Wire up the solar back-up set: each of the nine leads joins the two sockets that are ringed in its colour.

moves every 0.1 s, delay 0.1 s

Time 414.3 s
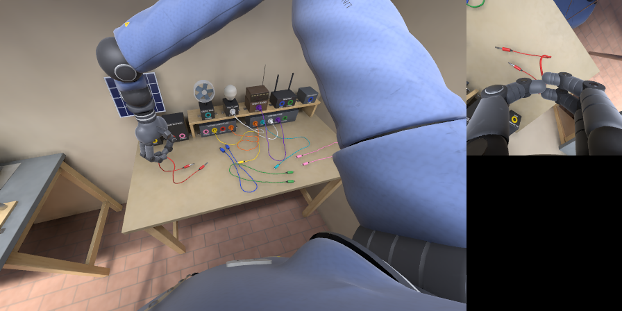C549 R434619355497600495447495415000t500491658i515505660m485505660e534490375 E485549

R483538471e468526502
R483537472
R483537472
R483537472
R483538472e467530497
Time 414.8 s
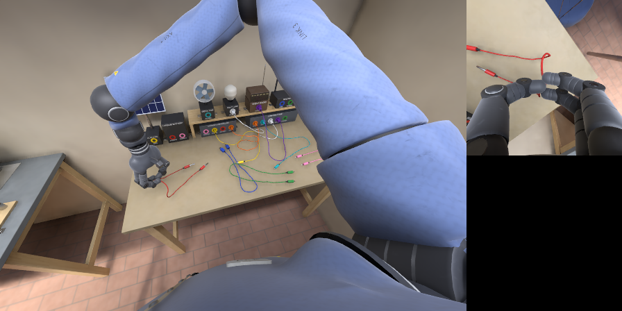C549 R424642338497600495447494415000t500491658i515505660m485505660e517504376 E485549

R483537472501500500500
R483538472
R483537472
R485534476
R487530479e477525493
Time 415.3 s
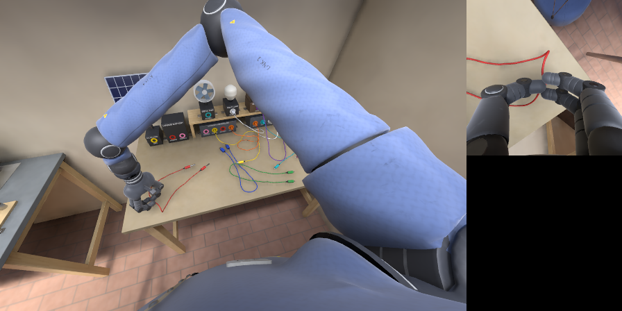C549 R415664324498600496447495415000t500491658i515505660m485505660e498521373 E485549

R490523483e483518494
R493515488
R498508494
R500501498
hold
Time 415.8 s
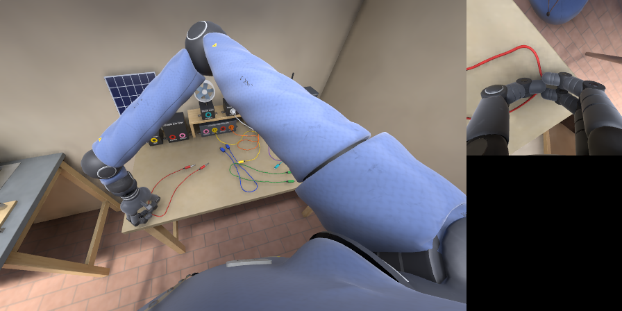C549 R411675316497600496447495415000t500491658i515505660m485505660e489530370 E485549

hold
hold
hold
R501500500
hold
R501499500
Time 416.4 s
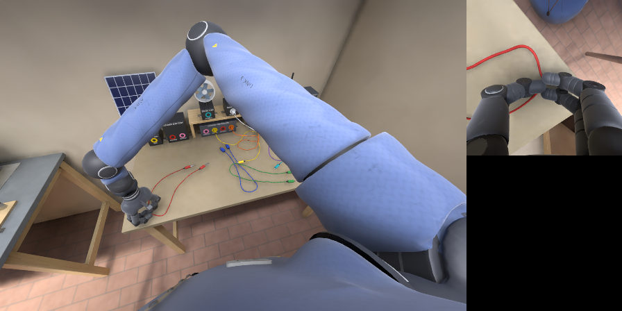C549 R411675316497600496447495415000t500491658i515505660m485505660e489530370 E485549

hold
hold
hold
Rt500505497
Rt500498501i500503501m500503501
Rt500483508i500520508m500521508
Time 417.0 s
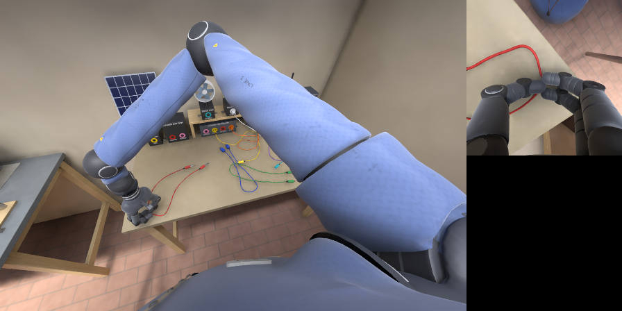C549 R411675316497600496447495415000t500491658i515505660m485505660e490530370 E485549

Rt500469511i500534511m500535511
Rt500470508i500533509m500533509
Rt500471506i500531506m500529506
Rt500476503i500524503m500522503
Rt500480503i500519503m500517503
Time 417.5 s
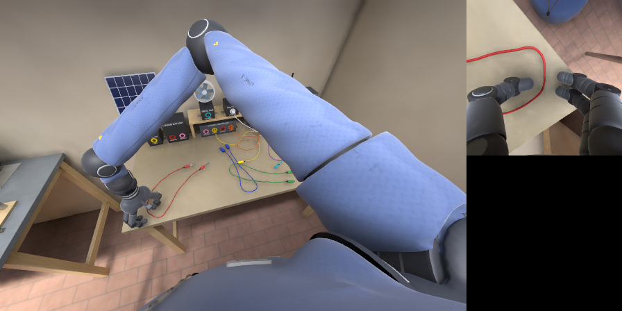C549 R411673317497600496448495415045t500467665i515535669m485536669e490529371 E485549

Rt500486501i500514502m500513502
Rt500491500i500509502
Rt500495499i500506502m500505502
Rt500498499i500503502m500503502
Rt500499500i500501502m500502502
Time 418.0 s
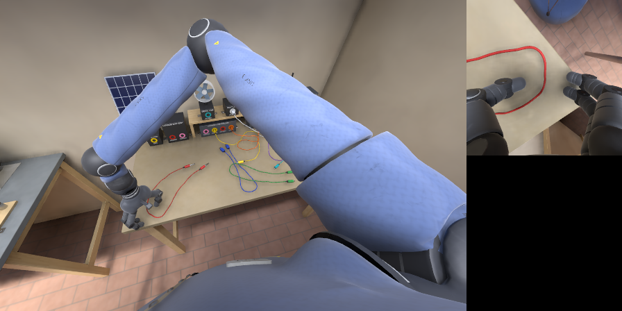C549 R411673317497600495448494415071t500455664i515549671m485548671e490529371 E485549

Rt500500502i500500502m500500502
R500506498t500500503i500498502m500499502
Rt500500504i500497502m500498502
R500506498t500501504i500496501m500497501
Rt500501505i500494501m500496501
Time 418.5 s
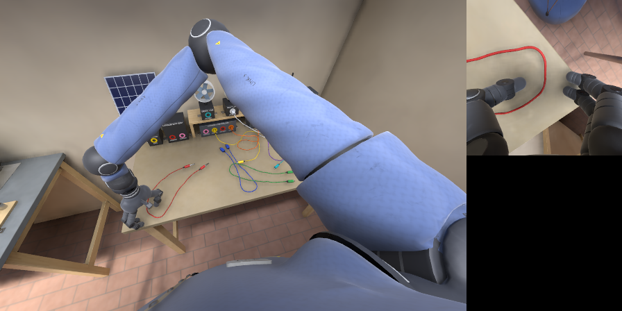C549 R411673317496600495448494415070t500456665i515549672m485548672e491529371 E485549

Ri500493500m500495500
R500507498t500501504i500492500m500494499
R500507498t500501504i500493499m500495499
Rt500500504
Rt500499504i500496499m500499499
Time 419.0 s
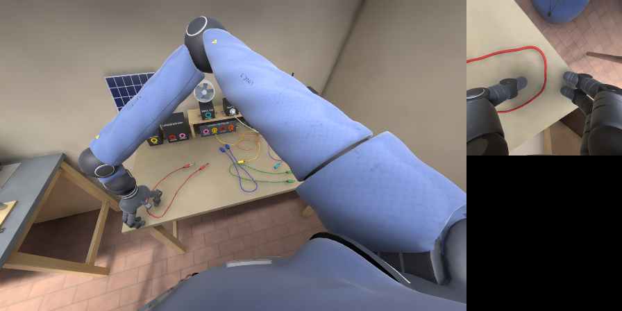C549 R411672317498600497447496415063t500458668i515544672m485543672e489528370 E485549

R499507497i500500499
R499507497t500497503i500502499
R499507497m500501500
Rt500497502i500502500
R500506497t500497502
hold
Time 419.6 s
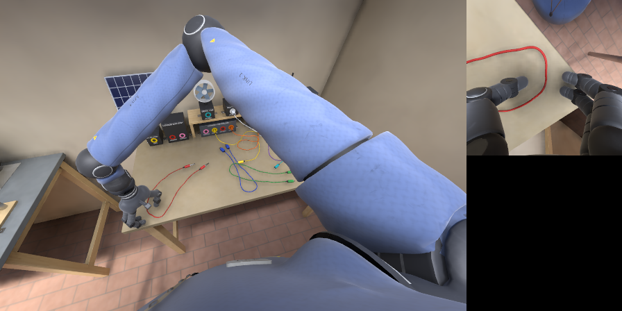C549 R411672317499600498447498415061t500459670i515542671m485542671e488527369 E485549

Rt500497502
R500505497
R500502497
R500496497t500497501
R500482498
R499468498e512480503
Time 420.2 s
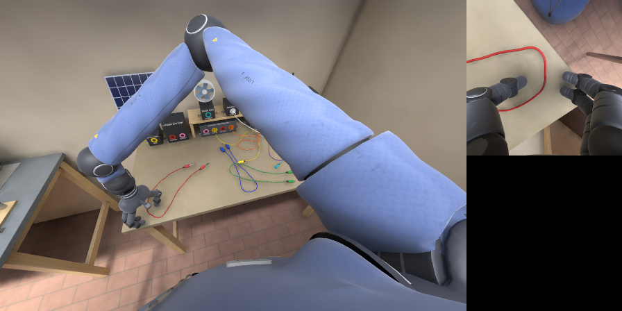C549 R411671317498600497448497415063t500457671i515542671m485542671e489527370 E485549

R500463498t500501499e511475501
R500467498e509478500
R500475499t500501499
R499482499
R500490500
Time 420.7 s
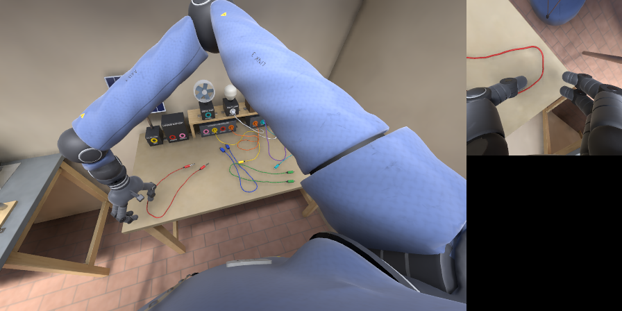C549 R411654316497600496448495415063t500457670i515542671m485542671e494516370 E485549

R500496499
hold
hold
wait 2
R504499510500506500500t500504495i500492489m500493489
R509499521500513501500t500512489i500488489m500488489
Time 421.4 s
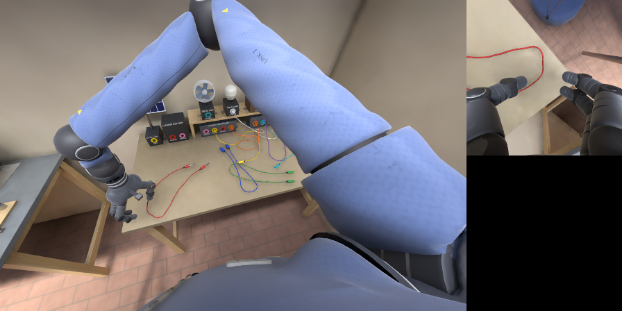C549 R411652316497600496447495415063t500457670i515542671m485542671e495514370 E485549

R513498529501520502500i500489491m500489491
R516498533502526502500t500508493i500491497m500490497e530503515
R518497537503533502500m500494499e531503514
R518497538503539502500t500502499m500495499e531506514
R517498539503543501500t500504501i500498500m500498500e525507511
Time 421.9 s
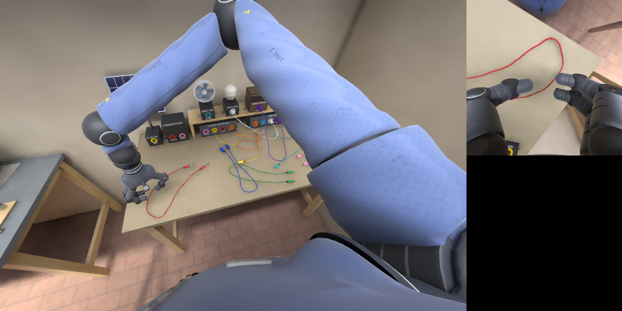C549 R418652333493600500417494444035t500470658i515527660m485527660e509516377 E485549

R516498539504545501500t500501500i500496499m500496499e520508509
R516498539505546500500t500506497i500493497m500493497e516507507
R516498539505546499500t500501499i500499499m500499499e509505504
R516501539504545498500t500501501i500502501m500502501e507507504
R516505539504543498500e500499500
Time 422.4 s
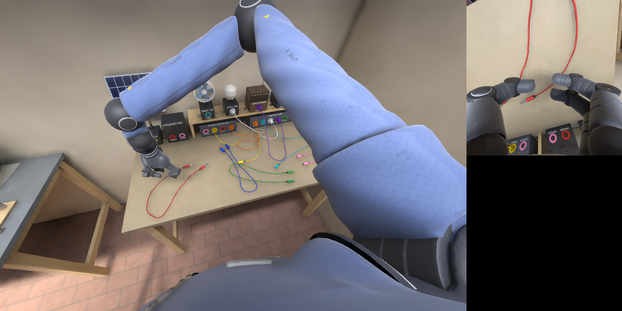C549 R428651355497599512404494526024t500474657i515521658m485521658e520519381 E485549

R515510537504539498500t500500501e494495497
R512513533504534498500e494504499
R511519527502527498500e498517503
R509522522502520498500
R507520516502512499500
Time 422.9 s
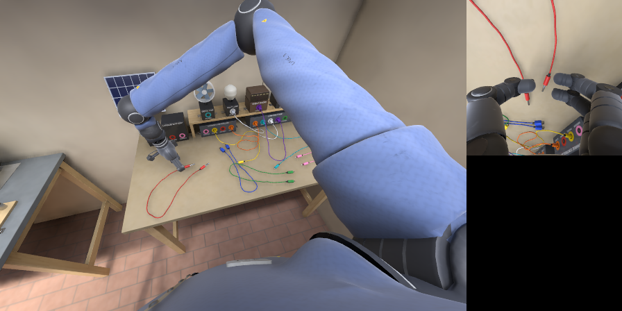C549 R436658375510599514442495581029t500474659i515525660m485524660e520522382 E485549

R504517509501505500500
R502509505
hold
hold
hold
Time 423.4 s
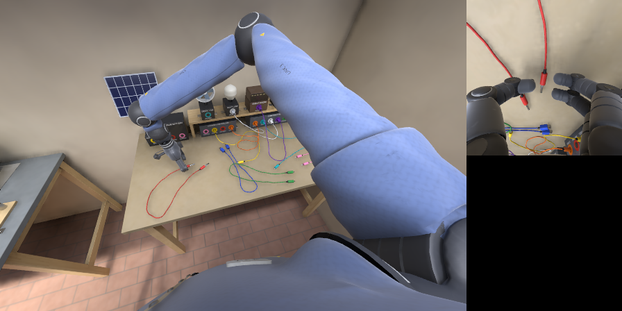C549 R438665380513598514451494587029t500474659i515525660m485524660e520528383 E485549

hold
hold
R500505500500502499500t500506500i500495500m500495500
R500511501500504499500
R500515501501504500500t500503499i500498499m500498499
